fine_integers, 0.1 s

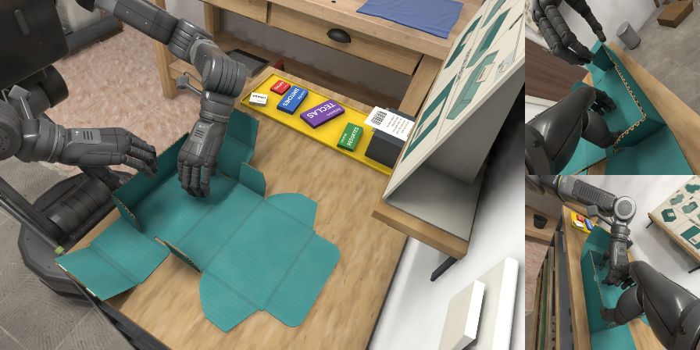R 491 -70 101, 16 20 -97, 57 78 26, 52, tips 15 14 124, 21 80 125, 4 81 126, -12 81 122, -28 82 109. L 571 36 19, 19 -3 -98, 5 100 -2, 45, tips 15 -17 124, 21 -77 126, 4 -78 125, -13 -78 122, -27 -79 109. Base. Camera 888 -317 611, -28 57 -77, 86 51 7
49090,-7024,10094,9466,28723,3726,5196,1521,1353,12403,2088,8046,12521,424,8052,12561,-1233,8093,12192,-2768,8239,10910,57103,3581,1859,653,29529,-340,4539,1506,-1672,12449,2100,-7671,12562,399,-7751,12533,-1275,-7754,12191,-2740,-7950,10897,0,0,0

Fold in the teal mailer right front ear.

52963,-9050,11236,7141,29063,2727,3374,1521,2148,12403,2087,7366,12522,424,7411,12505,-1233,7298,12191,-2769,7449,10910,56954,3662,86,692,29647,-42,5896,1580,-1077,12505,2290,-9188,12622,402,-7767,12528,-1272,-7761,12188,-2746,-7966,10896,1,11,2
